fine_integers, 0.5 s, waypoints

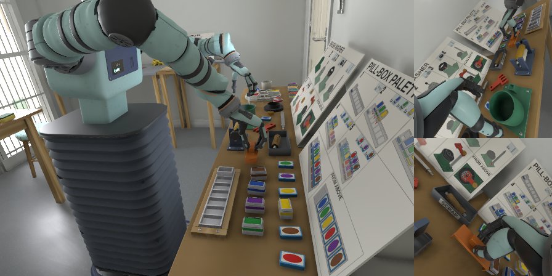R 521 -123 56, 0 0 -100, 100 -1 0, 10, tips 13 29 104, 18 51 105, 3 51 105. L 459 204 121, 0 0 -100, -87 49 0, 70, tips 12 2 104, 18 -81 106, 4 -80 105. Base. Camera 586 -771 386, -26 87 -42, 97 24 -11
52138,-12328,5568,-22324,-22090,-81,970,1296,2865,10447,1830,5070,10496,336,5119,10526,45924,20423,12110,15788,-27107,47,7044,1221,238,10449,1814,-8084,10570,367,-8049,10518,0,0,0

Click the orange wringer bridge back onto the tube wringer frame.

51983,-12036,8577,-22326,-22085,-47,0,1388,3904,10140,1783,4465,10289,349,4777,10372,45922,20435,12103,15789,-27106,48,6981,1229,166,10449,1812,-8001,10569,370,-8007,10515,0,6,1
